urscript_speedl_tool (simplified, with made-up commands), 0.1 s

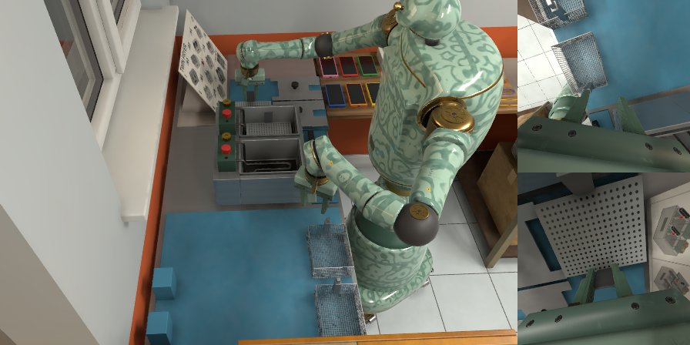R -44 1165 1432, 0 100 0, -100 0 -4, 29. L 145 1030 788, 1 100 0, -88 1 47, 50. Base. Camera 1226, -1 75 66, 100 1 0

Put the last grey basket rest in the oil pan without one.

right: speedl(in_tool([-0.001, 0.001, -0.040, 0.00, 0.00, 0.00]), a=5)
right: rq_move(211)
left: speedl(in_tool([0.000, 0.000, 0.000, 0.00, 0.00, 0.00]), a=5)
left: rq_move(138)
set_base([0.000, 0.000, 0.00])
